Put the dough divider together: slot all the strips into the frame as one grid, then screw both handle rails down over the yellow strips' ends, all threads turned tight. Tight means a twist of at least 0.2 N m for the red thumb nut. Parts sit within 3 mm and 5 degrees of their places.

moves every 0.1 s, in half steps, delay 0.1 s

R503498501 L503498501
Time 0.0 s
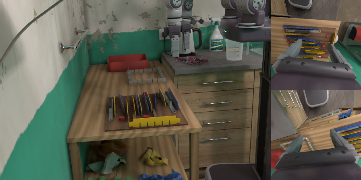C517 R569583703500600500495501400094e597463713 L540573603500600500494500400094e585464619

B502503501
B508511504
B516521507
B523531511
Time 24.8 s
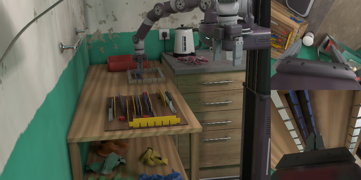C517 R502634765501600500600499507009e539530730 L576566519500600500541500409094e591451555

R496440484
R493444462
R489464434500498500500
R485484412
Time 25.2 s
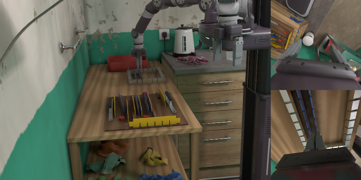C517 R500623757500600500600500507009e536515727 L576566519500600500541500409094e591451555

R482494402498498501500
R480498397
R479498395
R481498394499498498500
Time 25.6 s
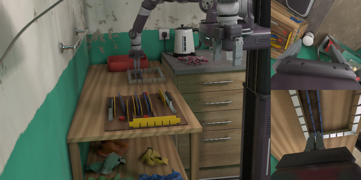C517 R496623738500600500600500508009e532510719 L576566519500600500541500409094e591451555

R481498394
R479498395498498501500
R481498394498498501500
R481498394498498501500
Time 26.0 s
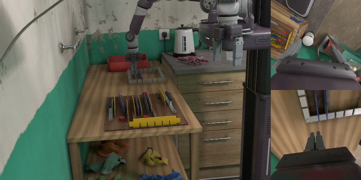C517 R491623713501600500600499510009e525506701 L576566519500600500541500409094e591451555

R479498393
R479498395498498501500
R480498397
R479498395498498501500
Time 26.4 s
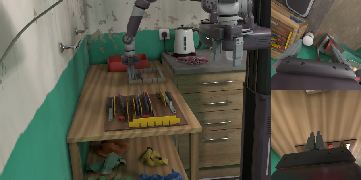C517 R486623690500600500599500511009e522506686 L576566519500600500541500409094e591451555

R479498395
R480498397500498500500
R480500397500496500500
R479498395
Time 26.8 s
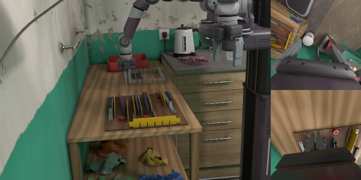C517 R481623668500600501599499513009e521509670 L576566519500600500541500409094e591451555

R480498397
R480498397498498501500
R481498399
R484498408498498501500
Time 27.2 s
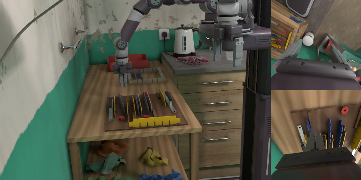C517 R476622645500600501599499514009e522514656 L576566519500600500541500409094e592451555

R485498423
R489502446
R494508470
R498508488
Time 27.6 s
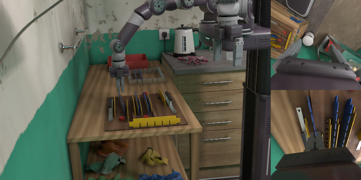C517 R474623633500600501599499514009e523521650 L576566519500600500541500409094e592451555

hold
R503500501498498501500
hold
hold
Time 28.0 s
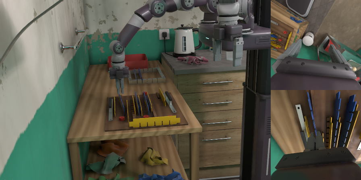C517 R474624632500600500599500515009e524522650 L576566519500600500541500409094e592451555

R500510506
R499524509
R501534508
R499534504
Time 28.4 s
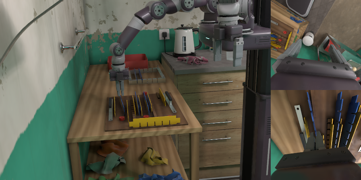C517 R473628633500600500599500515009e523525650 L576566519500600500541500409094e592451555

R501524504
R503512503
R503504501
hold
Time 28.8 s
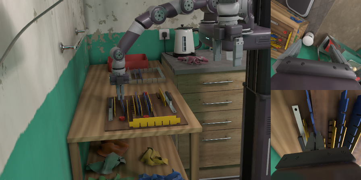C517 R473633633500600500599500515009e524531650 L576566519500600500541500409094e592451555

R501498502
R501498502499500503491
hold
R503498503500500500500
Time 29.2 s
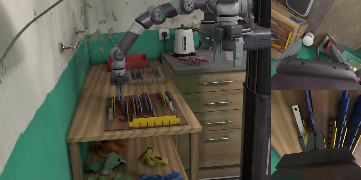C517 R473633633499600500599501515002e524531650 L576566519500600500541500409094e592451555

hold
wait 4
R501498504
hold
hold
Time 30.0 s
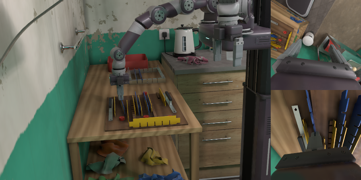C517 R473633633500600500599500515002e524531651 L576566519500600500541500409094e592451555

hold
R503484503
R503468503
R503444501
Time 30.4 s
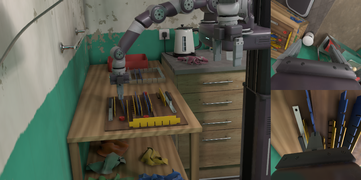C517 R473631633499600500599501515002e524530651 L576566519500600500541500409094e592451555

R501426504
R506422517
R511434536
R515460560
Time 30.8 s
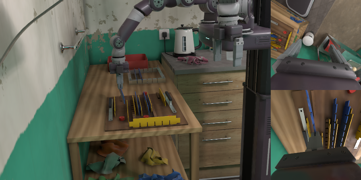C517 R474615637499600500599501515002e524511652 L576566519500600500541500409094e592451555

R521484584500502500500
R525496599
R527496605502502499500
R528498607502502499500
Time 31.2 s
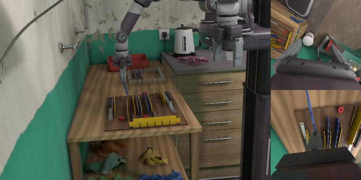C517 R478613653499600499599501514002e523504660 L576566519500600500541500409094e591451555

R528498607
R530498606500502500500
R528498607
R528500609502504499500
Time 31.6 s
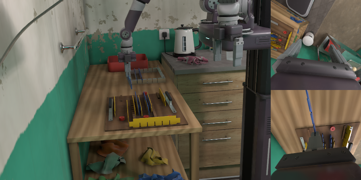C517 R484613676499600499599501513002e523499674 L576566519500600500541500409094e592451555

R528500607e501490568 Le501500502
R528500607
R528500607500502500500
R528498607
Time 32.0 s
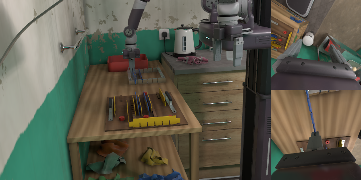C517 R490613698500600499599501512002e524496689 L576566519500600500541500409094e592451555

R529498604502502499500
R529498604502502499500
R527500605
R528500607502502499500
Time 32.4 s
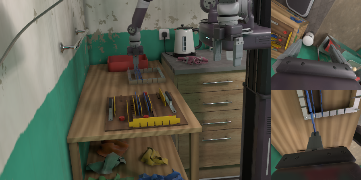C517 R496613721500600499599500510002e529497704 L576566519500600500541500409094e592451555

R527498605
R527498605500502500500
R527498605500502500500
R527498605
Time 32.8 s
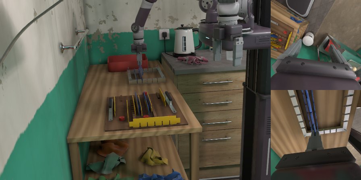C517 R503614746500600499600500509002e536501722 L576566519500600500541500409094e592451555

R526500603503502501500
R527508599
R523516587502502499500
R519532563
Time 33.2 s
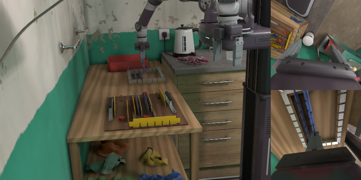C517 R507615765500600499600500508002e541506730 L576566519500600500541500409094e591451555

R512544538
R505542520
R502528506
R502514499
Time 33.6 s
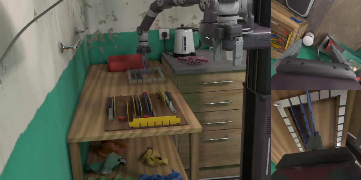C517 R510624772501600499600499507002e543520735 L576566519500600500541500409094e592451555

R501502497501502502500
R501498497
hold
hold
hold
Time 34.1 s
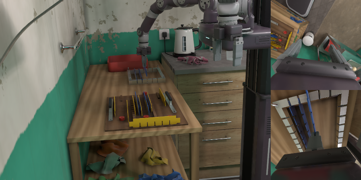C517 R509625772500600499600500506002e543520735 L576566519500600500541500409094e591451555

hold
R501498497
hold
R501498497
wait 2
R502508499
R502522499
R503532497
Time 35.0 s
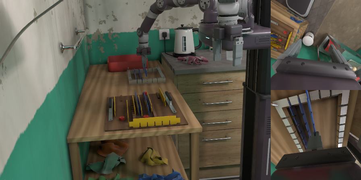C517 R509626772500600499600500506002e543523735 L576566519500600500541500409094e591451555

R501536497
R502532499
R502526499
R502512499
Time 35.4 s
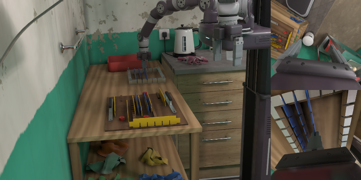C517 R509634772500600499600500507002e544530735 L576566519500600500541500409094e591451555

hold
hold
hold
R502502499502500499510
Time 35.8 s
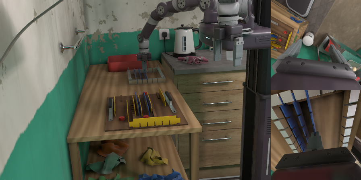C517 R509635772500600499600500507002e544530735 L576566519500600500541500409094e591451555

R502502499502500499507
hold
R503498501500500500500
R502490499
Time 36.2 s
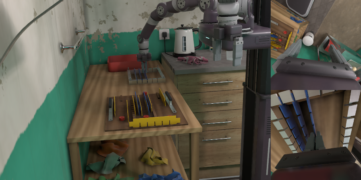C517 R509635772500600500600500507009e543531735 L576566519500600500541500409094e591451555

R502476499
R500458494
R500442481
R498444458
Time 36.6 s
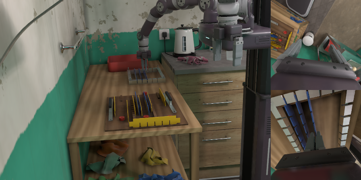C517 R509627770500600500600500506009e543521734 L576566519500600500541500409094e591451555

R494466430
R490486406
R487496394
R488498390
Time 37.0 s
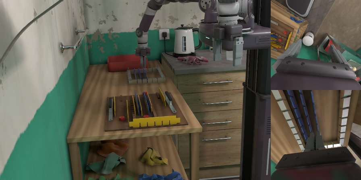C517 R507623755500600500600500507009e539512729 L576566519500600500541500409094e591451555

R489498391
R488498390
R487498388
R488498390
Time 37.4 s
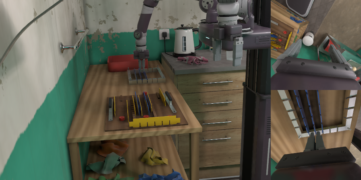C517 R504623729500600500600500507009e531504713 L576566519500600500541500409094e591451555

R488498390
R490500389
R488498390
R489498391
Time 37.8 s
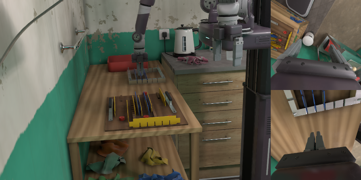C517 R501623706500600500600500507009e526501698 L576566519500600500541500409094e591451555

R487498388
R485498388
R488500390
R488500390
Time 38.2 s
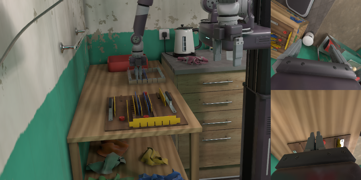C517 R498623682500600500600500507009e524501680 L576566519500600500541500409094e592451555

R486500390
R486498390
R488498390
R490498400
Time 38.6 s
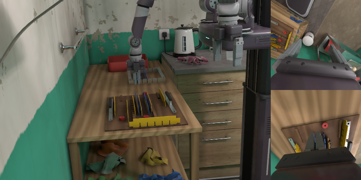C517 R495623662500600500600500507009e524502668 L576566519500600500541500409094e592451555

R491498416
R494502441
R496508465
R498508484
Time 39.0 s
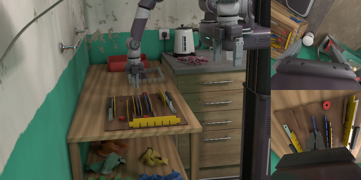C517 R493623645500600500600500507009e525506655 L576566519500600500541500409094e592451555

R501504496
hold
hold
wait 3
R501500504
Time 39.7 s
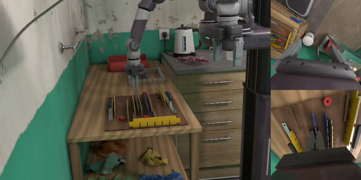C517 R493624644500600500600500507009e525506654 L576566519500600500541500409094e592451555

hold
hold
hold
R503512501
R503524501
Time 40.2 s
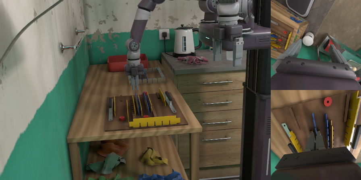C517 R492625645500600500600500507009e525507654 L576566519500600500541500409094e592451555

R504532501
R502532499
R503524501
R501512502
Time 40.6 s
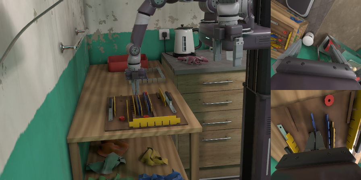C517 R493631644500600500600500507009e525513654 L576566519500600500541500409094e592451555

R503504503
hold
hold
R501500502500500500491
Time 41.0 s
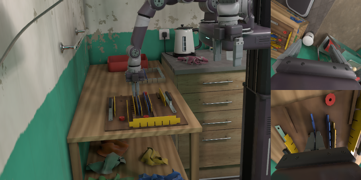C517 R493633644500600500600500507009e524514654 L576566519500600500541500409094e592451555

hold
hold
hold
hold
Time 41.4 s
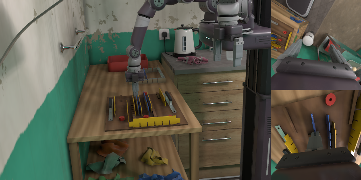C517 R493633644500600500600500507002e524514654 L576566519500600500541500409094e592451555

R503498501
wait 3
R501486502
R501468502
R501444502
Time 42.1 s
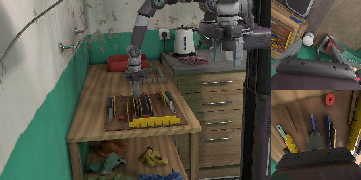C517 R493631644500600500600500507002e524513654 L576566519500600500541500409094e592451555

R504426505
R507424519e507428513 Le501500502
R509434537
R514460563
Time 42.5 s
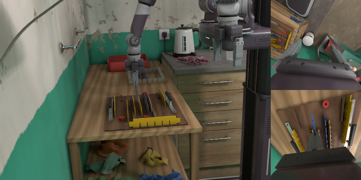C517 R494615648499600500600501507002e526497657 L576566519500600500541500409094e592451555

R518486587
R523498600
R523498606
R524498608
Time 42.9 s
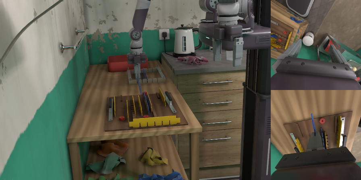C517 R498613668500600499600500507002e526492670 L576566519500600500541500409094e592451555

R526500608
R526500608
R524500608
R525498610
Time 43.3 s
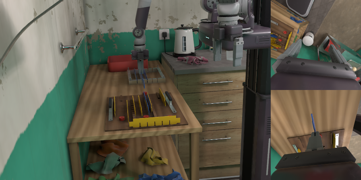C517 R503613690500600499600500507002e527491687 L576566519500600500541500409094e592451555

R525500610
R526500608
R526500608
R524498608
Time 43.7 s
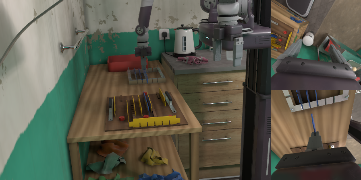C517 R508613713500600499600500507002e532492704 L576566519500600500541500409094e592451555

R524498608
R525498610
R526500608
R526500608
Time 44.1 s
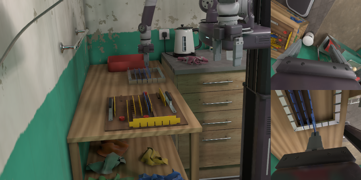C517 R513614736500600499600500507002e538494719 L576566519500600500541500409094e592451555

R526498608
R524498608
R523498606
R523498606
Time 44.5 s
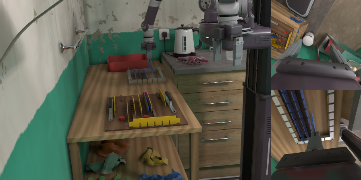C517 R518614759500600499600500507002e545499731 L576566519500600500541500409094e592451555

R524500604
R523508600
R520516591
R515532567
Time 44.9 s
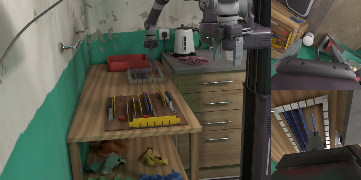C517 R523615778501600499600500507002e550506738 L576566519500600500541500409094e592451555

R510546541
R505542520
R502528506
R502514499
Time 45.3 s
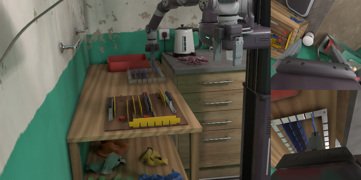C517 R524623786501600499600499506002e553519743 L576566520500600500541500409094e592451555

R501504497
hold
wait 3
R501496496
hold
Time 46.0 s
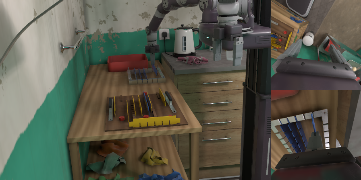C517 R524625786501600500600499506002e553521743 L576566519500600500541500409094e592451555

hold
hold
R503510497
R503522497
